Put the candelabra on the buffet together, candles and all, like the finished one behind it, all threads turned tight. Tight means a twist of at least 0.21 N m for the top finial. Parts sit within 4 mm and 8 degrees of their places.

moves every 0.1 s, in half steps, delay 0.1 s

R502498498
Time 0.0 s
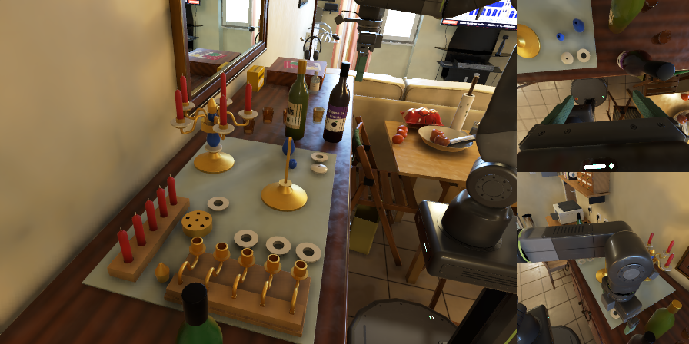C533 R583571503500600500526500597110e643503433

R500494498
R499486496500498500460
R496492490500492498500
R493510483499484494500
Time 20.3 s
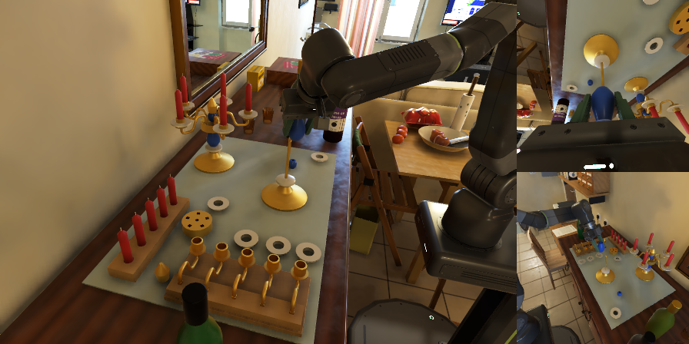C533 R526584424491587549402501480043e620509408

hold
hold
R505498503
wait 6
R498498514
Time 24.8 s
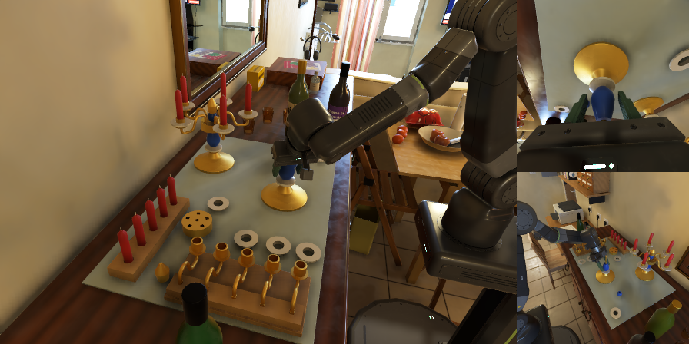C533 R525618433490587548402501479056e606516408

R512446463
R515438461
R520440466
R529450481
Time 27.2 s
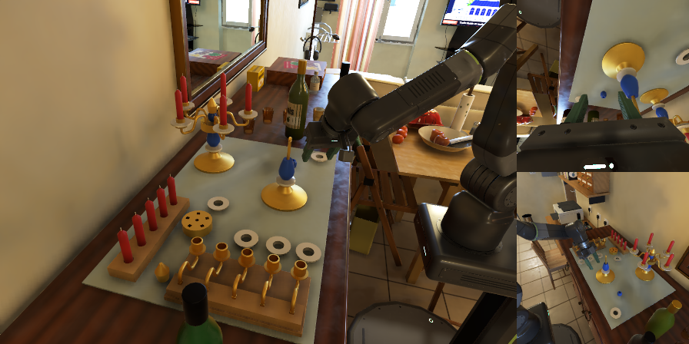C533 R541604427490587548402501479056e625506406

B517552500
B519558500
B519561501
B519562501
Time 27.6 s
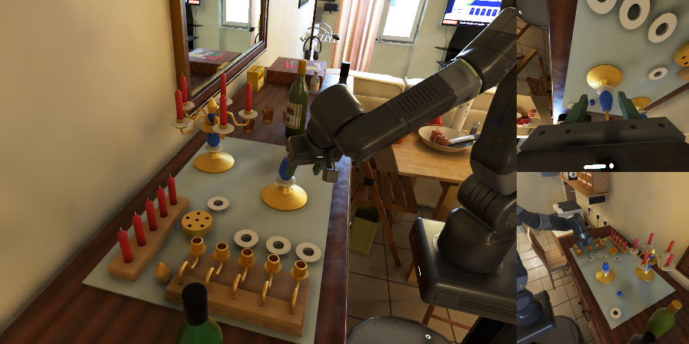C533 R529604407490587548402501479056e612506386

B520562500
B519559500
B517554500
B515548500
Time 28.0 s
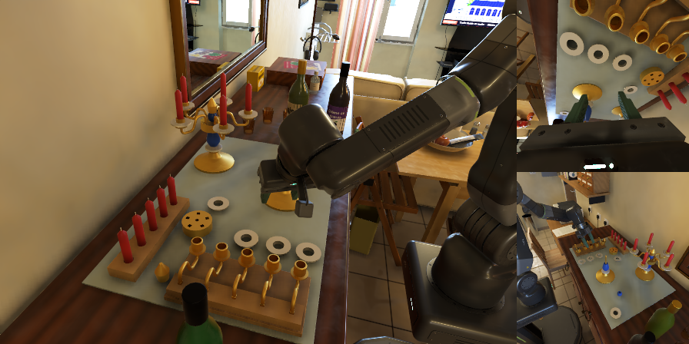C533 R513604383490587549402501479056e597506362

B513541500
B510531500
B507521500
B503510500
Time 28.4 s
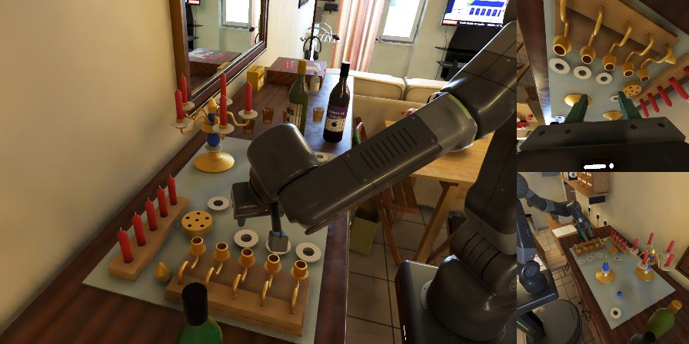C533 R503604366490587549402501479056e587506346

hold
hold
hold
hold
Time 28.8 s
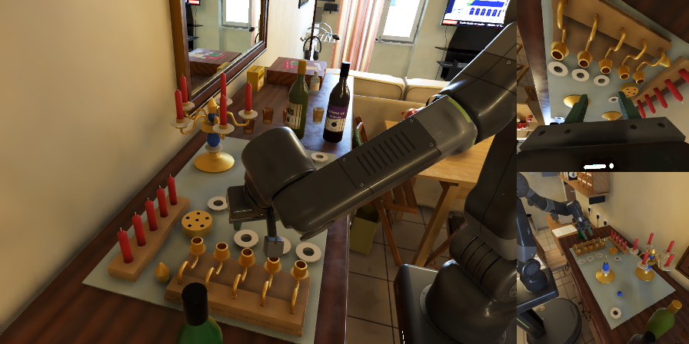C533 R502604365490587549402501479056e586506344

hold
hold
R493504509498496500534
R485510517494492499500
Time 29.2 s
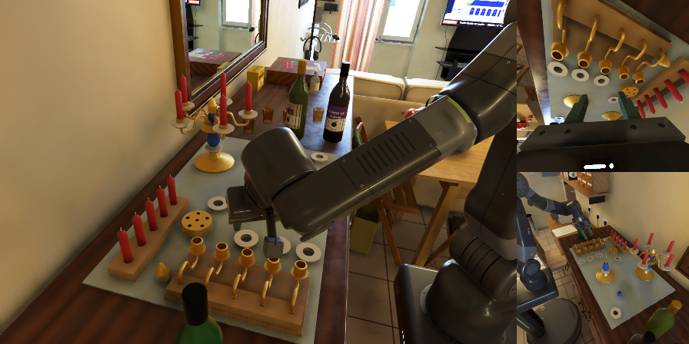C533 R502604365490587549402501479056e586506344

R471518531487486496500
R457526544481478495500
R443534557476470492500
R434538566474466488500
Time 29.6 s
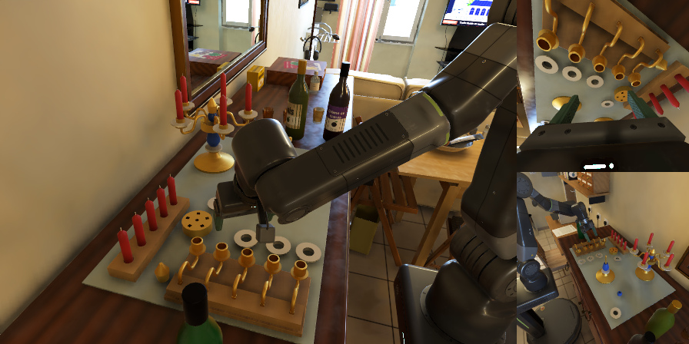C533 R496608371488591539405501468090e581507347

R429542571473464486500
R431542571473462486500
R435540568475464484500
R440536565479466483500
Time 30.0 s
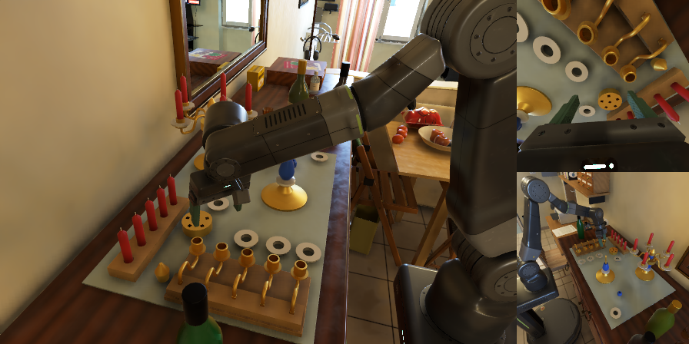C533 R481617386490598516417501444090e564514356

R452534553483472487500
R466530540488478490500
R480528524493486493500
R492528512
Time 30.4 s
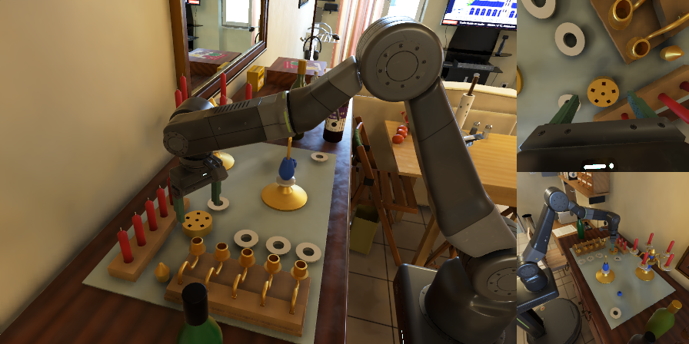C533 R470625398499600501431500428090e548526365

R498520502500498500500
R502510500
hold
hold
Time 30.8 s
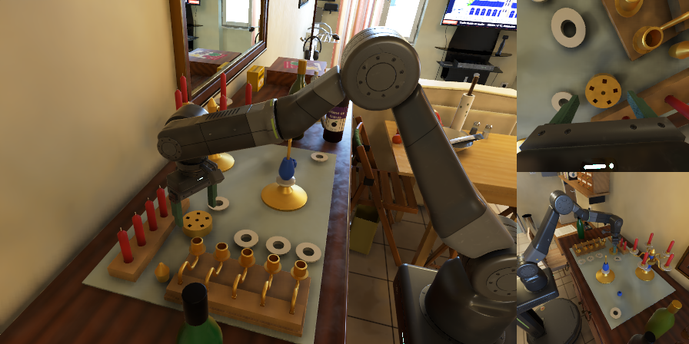C533 R468630400500600500433500426090e545529367

hold
hold
R502498498
hold
R502498498
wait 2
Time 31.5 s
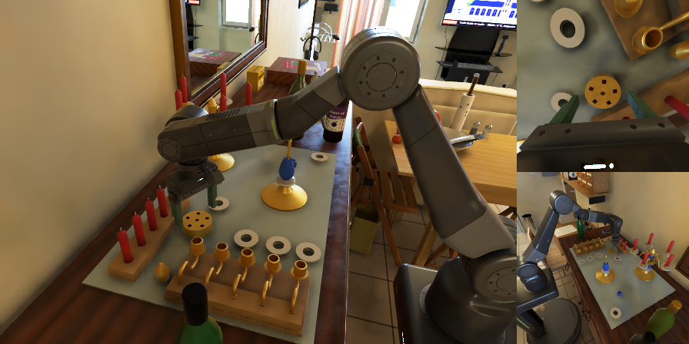C533 R468630399500600500433500426090e545529367

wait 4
R502512500
R504526499
R504534497
R502534498
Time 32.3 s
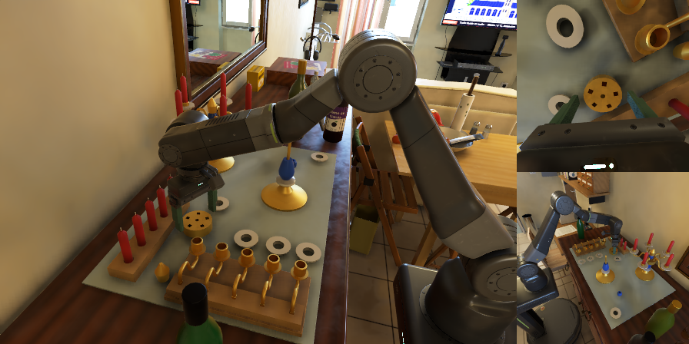C533 R468634399500600500433500426090e544530367

R502526500
R502514500
hold
hold
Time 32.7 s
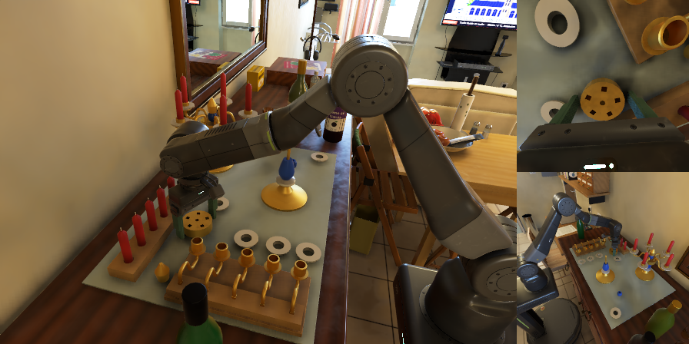C533 R468639399500600500433500426090e542532367

R502498500500500500476
hold
hold
hold
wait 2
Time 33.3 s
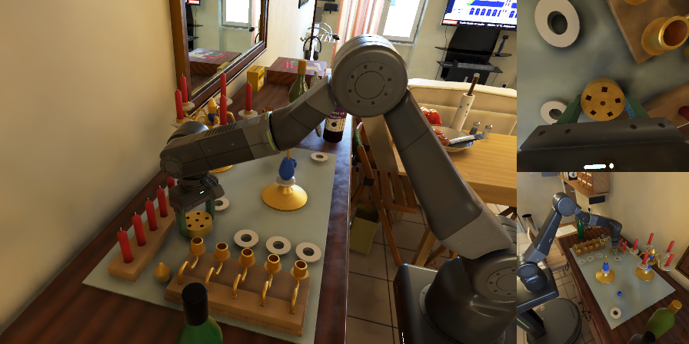C533 R468639399500600500433500426073e541532367

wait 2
R502486500500500500504
R504472499
R509446503500502502500
R515426505
